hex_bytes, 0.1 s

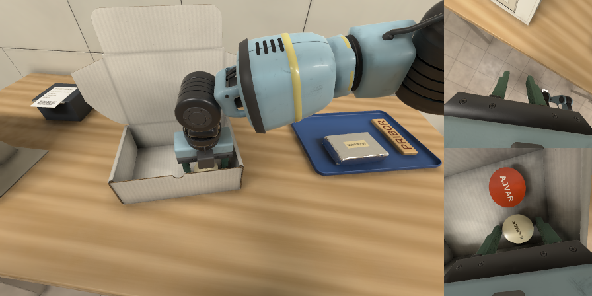R -38 379 306, -2 99 15, 99 -1 16, 72. L -487 252 20, -4 94 35, 99 -1 16, 36. Base. Head -10 45. Camera 1200, 0 71 71, 100 0 0

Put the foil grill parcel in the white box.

82580F70C80080080057A800800800800800800AC7800800800800800
